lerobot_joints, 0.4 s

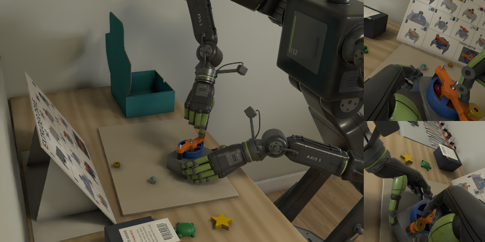R joints 114 19 -137 119 41 -22 76, 396 -4 916, 0 0 -100, 53 85 0, 15, tips 15 26 125, 15 69 125, 6 43 74, -10 40 66, -21 39 60. L joints -13 12 -23 120 -4 -39 79, 423 48 848, 41 -74 -54, -88 -48 -1, 96, tips 16 17 121, 22 -111 121, 5 -110 125, -12 -103 123, -28 -104 103. Torso joints 444. Base. Camera 826 994 1529, -30 -83 -48, -95 32 5
{"right_j1.pos": 114.1, "right_j2.pos": 19.3, "right_j3.pos": -136.9, "right_j4.pos": 118.7, "right_j5.pos": 41.4, "right_j6.pos": -22.2, "right_j7.pos": 76.2, "right_grip.pos": 16, "right_thumb_x.pos": 15.4, "right_thumb_y.pos": 25.7, "right_thumb_z.pos": 124.6, "right_index_x.pos": 15.3, "right_index_y.pos": 68.9, "right_index_z.pos": 125.2, "right_middle_x.pos": 6.2, "right_middle_y.pos": 43.4, "right_middle_z.pos": 74.2, "right_ring_x.pos": -9.7, "right_ring_y.pos": 40.1, "right_ring_z.pos": 66.0, "right_little_x.pos": -21.5, "right_little_y.pos": 39.3, "right_little_z.pos": 59.5, "left_j1.pos": -13.3, "left_j2.pos": 11.6, "left_j3.pos": -22.7, "left_j4.pos": 119.8, "left_j5.pos": -4.1, "left_j6.pos": -38.5, "left_j7.pos": 79.1, "left_grip.pos": 100, "left_thumb_x.pos": 15.9, "left_thumb_y.pos": 16.9, "left_thumb_z.pos": 120.6, "left_index_x.pos": 21.8, "left_index_y.pos": -110.9, "left_index_z.pos": 121.0, "left_middle_x.pos": 4.9, "left_middle_y.pos": -110.0, "left_middle_z.pos": 124.7, "left_ring_x.pos": -11.7, "left_ring_y.pos": -102.9, "left_ring_z.pos": 122.7, "left_little_x.pos": -28.1, "left_little_y.pos": -103.5, "left_little_z.pos": 102.7, "t1.pos": 443.8, "forward.pos": 0.0, "left.pos": 0.0, "turn_left.pos": 0.0}

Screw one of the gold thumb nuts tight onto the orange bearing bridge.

{"right_j1.pos": 118.1, "right_j2.pos": 15.4, "right_j3.pos": -143.3, "right_j4.pos": 114.5, "right_j5.pos": 42.9, "right_j6.pos": -6.8, "right_j7.pos": 67.7, "right_grip.pos": 16, "right_thumb_x.pos": 15.2, "right_thumb_y.pos": 25.8, "right_thumb_z.pos": 124.6, "right_index_x.pos": 15.2, "right_index_y.pos": 68.3, "right_index_z.pos": 125.1, "right_middle_x.pos": 6.0, "right_middle_y.pos": 43.6, "right_middle_z.pos": 73.8, "right_ring_x.pos": -9.7, "right_ring_y.pos": 40.0, "right_ring_z.pos": 66.1, "right_little_x.pos": -21.3, "right_little_y.pos": 39.3, "right_little_z.pos": 59.6, "left_j1.pos": -13.2, "left_j2.pos": 11.7, "left_j3.pos": -22.6, "left_j4.pos": 119.8, "left_j5.pos": -3.8, "left_j6.pos": -38.8, "left_j7.pos": 79.3, "left_grip.pos": 100, "left_thumb_x.pos": 15.3, "left_thumb_y.pos": 4.0, "left_thumb_z.pos": 123.6, "left_index_x.pos": 19.4, "left_index_y.pos": -96.9, "left_index_z.pos": 124.9, "left_middle_x.pos": 4.3, "left_middle_y.pos": -99.0, "left_middle_z.pos": 125.9, "left_ring_x.pos": -11.0, "left_ring_y.pos": -102.4, "left_ring_z.pos": 122.9, "left_little_x.pos": -28.1, "left_little_y.pos": -103.5, "left_little_z.pos": 102.7, "t1.pos": 443.8, "forward.pos": 0.0, "left.pos": 0.0, "turn_left.pos": 0.0}
